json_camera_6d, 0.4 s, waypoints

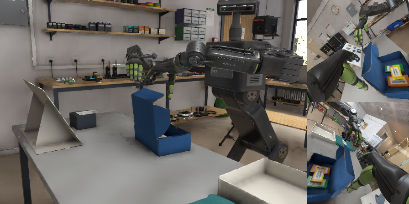R -72 -90 1195, 1 98 -22, 8 -22 -97, 96, tips 15 -9 124, 21 103 125, 4 103 126, -13 103 122, -27 99 105. L 23 -50 998, -29 85 45, 67 51 -54, 96, tips 15 9 124, 21 -102 125, 4 -103 125, -12 -104 122, -27 -99 105. Base. Camera 1202, 1 -98 -20
{"right": {"position": [-0.072, -0.090, 1.195], "rotation": [0.996, 0.006, 0.085, 0.084, -0.216, -0.973], "gripper": 0.096, "thumb": [0.015, -0.009, 0.124], "index": [0.021, 0.103, 0.125], "middle": [0.004, 0.103, 0.126], "ring": [-0.013, 0.103, 0.122], "little": [-0.027, 0.099, 0.105]}, "left": {"position": [0.023, -0.050, 0.998], "rotation": [0.686, -0.147, 0.712, 0.669, 0.513, -0.538], "gripper": 0.096, "thumb": [0.015, 0.009, 0.124], "index": [0.021, -0.102, 0.125], "middle": [0.004, -0.103, 0.125], "ring": [-0.012, -0.104, 0.122], "little": [-0.027, -0.099, 0.105]}, "base": [0.000, 0.000, 0.000]}

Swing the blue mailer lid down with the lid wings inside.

{"right": {"position": [-0.077, -0.057, 1.200], "rotation": [0.983, -0.015, 0.182, 0.175, -0.216, -0.961], "gripper": 0.083, "thumb": [0.015, -0.001, 0.125], "index": [0.021, 0.100, 0.126], "middle": [0.004, 0.100, 0.125], "ring": [-0.013, 0.101, 0.122], "little": [-0.027, 0.100, 0.104]}, "left": {"position": [0.019, -0.016, 1.003], "rotation": [0.760, -0.133, 0.636, 0.598, 0.525, -0.605], "gripper": 0.091, "thumb": [0.015, 0.007, 0.124], "index": [0.021, -0.101, 0.126], "middle": [0.004, -0.101, 0.125], "ring": [-0.012, -0.102, 0.122], "little": [-0.028, -0.101, 0.104]}, "base": [0.000, 0.000, 0.000]}
